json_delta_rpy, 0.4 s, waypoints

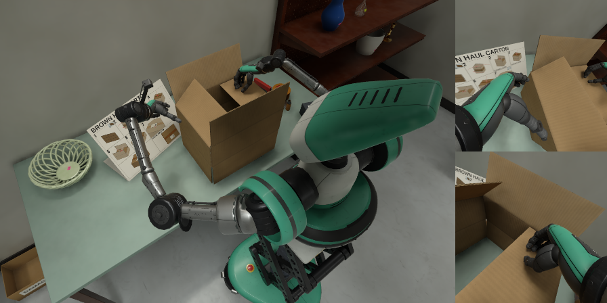R 595 -130 296, 1 35 -94, 96 26 11, 17, tips 14 31 124, 21 62 125, 4 63 126, -12 61 121, -27 65 109. L 559 222 363, -25 -72 -65, -96 8 28, 96, tips 15 20 119, 21 -113 120, 4 -114 121, -13 -114 118, -28 -110 98. Base. Camera -162 478 1104, 49 -35 -80, -58 -82 1

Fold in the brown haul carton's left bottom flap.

{"right": {"position": {"x": 1.4, "y": -3.3, "z": -5.4}, "rotation": {"roll": 0.0, "pitch": 0.6, "yaw": -0.3}, "grip": 0.17, "thumb": {"thumb_x": 0.5, "thumb_y": 0.1, "thumb_z": 0.1}, "index": {"index_x": -0.8, "index_y": 0.0, "index_z": 0.8}, "middle": {"middle_x": -0.5, "middle_y": -0.6, "middle_z": -0.7}, "ring": {"ring_x": -1.0, "ring_y": 5.2, "ring_z": 2.3}, "little": {"little_x": 0.0, "little_y": -0.2, "little_z": 0.0}}, "left": {"position": {"x": -4.0, "y": -47.9, "z": 52.1}, "rotation": {"roll": 14.2, "pitch": -29.3, "yaw": -28.5}, "thumb": {"thumb_x": 0.0, "thumb_y": 4.1, "thumb_z": -2.6}, "index": {"index_x": 0.0, "index_y": -6.1, "index_z": -5.1}, "middle": {"middle_x": 0.0, "middle_y": -6.2, "middle_z": -4.0}, "ring": {"ring_x": 0.0, "ring_y": -6.3, "ring_z": -5.0}, "little": {"little_x": -0.5, "little_y": -5.9, "little_z": -5.1}}, "base": {"forward": 0.1, "left": 0.0, "turn_left": 0.0}}
